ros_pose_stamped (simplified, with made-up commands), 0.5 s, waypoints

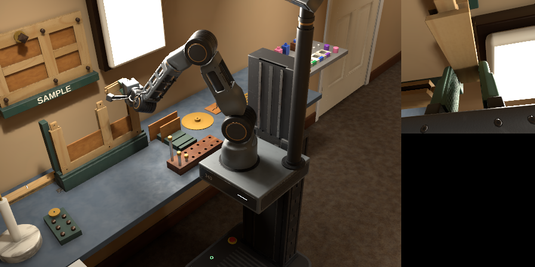R 205 -502 1150, -20 -98 0, 0 0 100, 29. Base. Camera 1063 882 1964, -56 -61 -56, -71 70 -5
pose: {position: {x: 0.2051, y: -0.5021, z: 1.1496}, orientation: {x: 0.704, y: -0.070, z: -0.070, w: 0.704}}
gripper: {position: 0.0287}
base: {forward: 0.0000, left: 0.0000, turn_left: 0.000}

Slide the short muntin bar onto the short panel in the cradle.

pose: {position: {x: 0.2295, y: -0.4875, z: 1.1201}, orientation: {x: 0.699, y: -0.132, z: -0.107, w: 0.695}}
gripper: {position: 0.0000}
base: {forward: -0.0002, left: 0.0000, turn_left: -0.001}
